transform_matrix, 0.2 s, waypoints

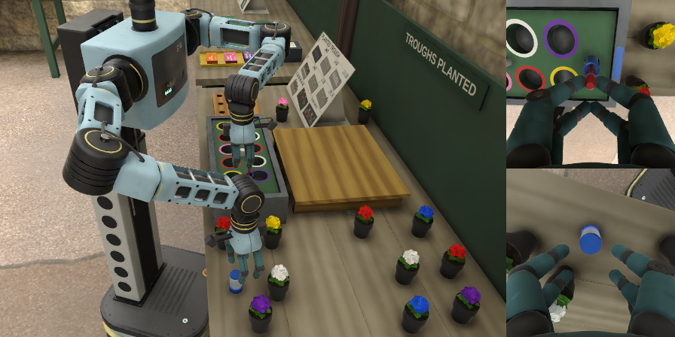R 425 -329 74, 0 0 -100, -63 78 0, 48, tips 19 -33 131, 19 32 131, -19 32 131, -19 -32 131. L 341 -74 191, 0 3 -100, 40 -92 -3, 8, tips 18 11 131, 19 -12 131, -19 -6 130, -19 6 130. Base. Camera 620 -992 862, -21 78 -59, 96 28 2
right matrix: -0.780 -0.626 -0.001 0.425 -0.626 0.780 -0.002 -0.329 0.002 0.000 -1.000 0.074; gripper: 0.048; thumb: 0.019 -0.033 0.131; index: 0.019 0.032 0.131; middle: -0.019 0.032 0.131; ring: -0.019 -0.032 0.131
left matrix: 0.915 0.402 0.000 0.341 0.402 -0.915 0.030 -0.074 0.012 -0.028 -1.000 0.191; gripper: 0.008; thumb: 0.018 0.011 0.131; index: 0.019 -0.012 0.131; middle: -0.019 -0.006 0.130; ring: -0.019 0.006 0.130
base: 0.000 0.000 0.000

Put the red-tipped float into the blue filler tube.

right matrix: -0.780 -0.626 -0.001 0.425 -0.626 0.780 -0.001 -0.329 0.002 0.000 -1.000 0.074; gripper: 0.049; index: 0.019 0.033 0.132; middle: -0.019 0.033 0.132; ring: -0.019 -0.033 0.132
left matrix: 0.916 0.402 0.002 0.341 0.402 -0.915 0.028 -0.073 0.013 -0.025 -1.000 0.162; gripper: 0.000; thumb: 0.018 0.004 0.127; index: 0.019 0.002 0.125; middle: -0.019 0.004 0.125; ring: -0.019 -0.004 0.125
